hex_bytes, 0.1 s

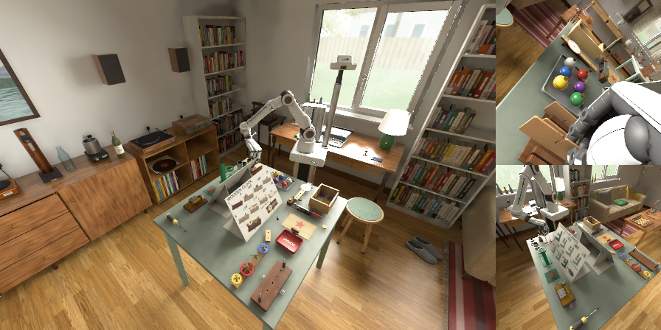R 44 961 1493, -11 98 -17, 67 -5 -74, 0, tips 20 56 176, 34 74 178, 8 76 177, -15 61 80, -31 60 72. Base. Camera 1064, -1 56 83, 100 1 0

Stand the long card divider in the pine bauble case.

81B8CA7938117DD7E3FFF80E81A7E67F57F27F28087EE7F5800800800800800800800800800
